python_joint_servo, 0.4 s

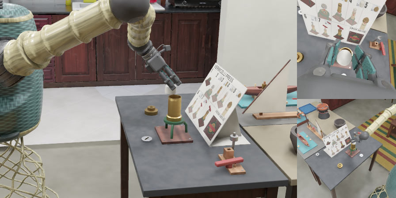R joints 127 38 51 127 63 67 105, 720 -140 245, 64 -13 -76, -19 -98 0, 45. Torso joints 597. Camera 79 -1743 791, 30 89 -34, 95 -31 2
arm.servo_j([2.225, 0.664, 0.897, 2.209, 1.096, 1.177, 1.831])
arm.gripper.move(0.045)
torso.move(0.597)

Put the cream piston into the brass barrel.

arm.servo_j([2.225, 0.662, 0.890, 2.213, 1.086, 1.207, 1.874])
arm.gripper.move(0.035)
